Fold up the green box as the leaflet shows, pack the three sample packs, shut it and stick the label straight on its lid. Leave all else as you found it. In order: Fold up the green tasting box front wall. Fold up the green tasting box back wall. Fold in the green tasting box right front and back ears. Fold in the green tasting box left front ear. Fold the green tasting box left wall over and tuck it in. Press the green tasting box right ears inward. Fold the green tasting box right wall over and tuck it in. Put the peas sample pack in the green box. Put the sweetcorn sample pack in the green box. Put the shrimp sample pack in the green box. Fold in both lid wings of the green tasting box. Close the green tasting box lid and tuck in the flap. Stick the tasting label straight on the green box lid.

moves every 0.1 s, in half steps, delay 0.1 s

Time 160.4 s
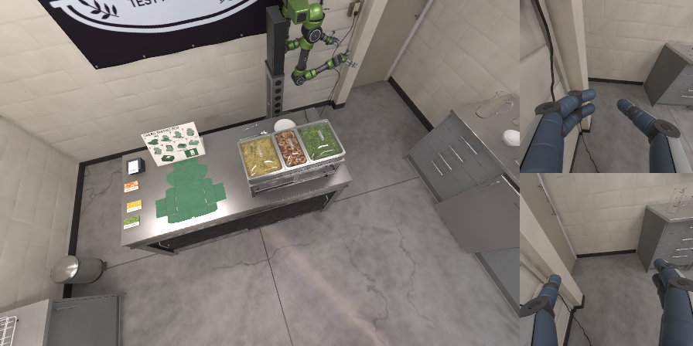C563 R690826700588541524527500404126t500425646i512574647m488574647e562819642 L673825765588541524526500403030t500524645i512477647m488477647e533819750

B544500500
B540500500
B538500500
B535500500
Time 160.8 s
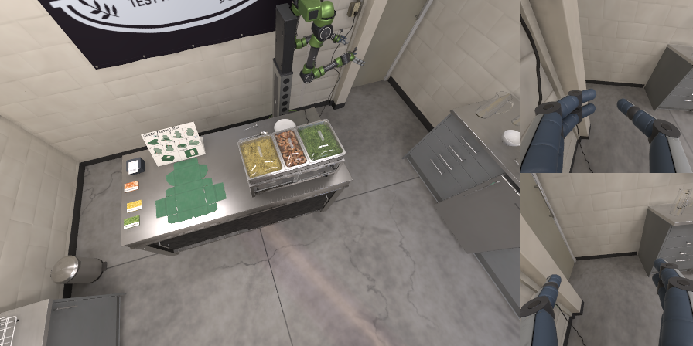C563 R708825705588541524527500404126t500425646i512574647m488574647e581819647 L691825770588541524526500403030t500524645i512477647m488477647e552819755

B532500500
B528500500
B525500500
B521500499
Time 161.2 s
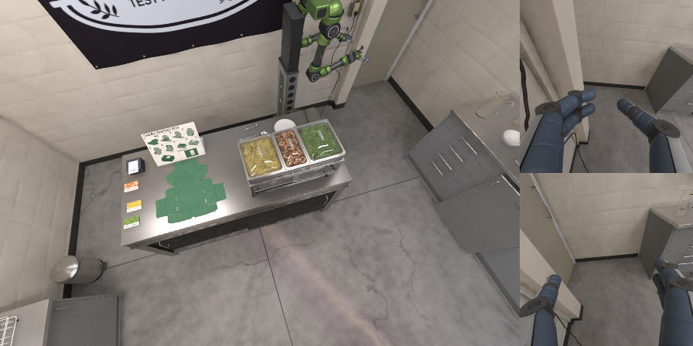C563 R722825709588541524527500404126t500425646i512574647m488574647e595819651 L704825774588541524526500403030t500524645i512477647m488477647e565819759

B518500499
B514500500
B510500501
B506500500
